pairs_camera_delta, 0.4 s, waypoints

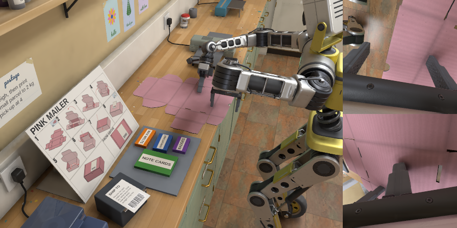R 135 -115 1560, -22 97 1, 18 3 98, 0. L 237 -35 1459, -1 80 60, -94 -21 26, 101. Base. Camera 862, 0 -80 -60

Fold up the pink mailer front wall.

R: position x=-10 y=-4 z=-2 rotation rx=+0.0 ry=+2.1 rz=+0.3 | L: position x=-9 y=-4 z=-10 rotation rx=+4.7 ry=-5.6 rz=+11.5 grip=-1
